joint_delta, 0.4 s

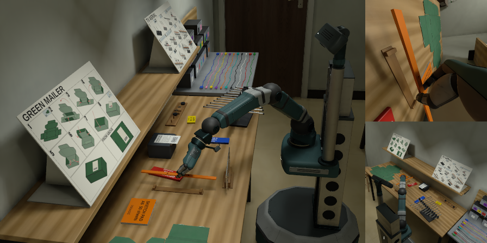R joints -50 39 63 26 -54, 561 571 75, 63 0 -78, 0 100 0, 3, tips 15 33 124, 16 58 125, 7 44 68. Torso joints 319. Base. Camera 156 1911 1025, 24 -86 -45, -97 -24 -7

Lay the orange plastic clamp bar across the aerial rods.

R526378584539503497t502514495i503485495m500500497 B500500500
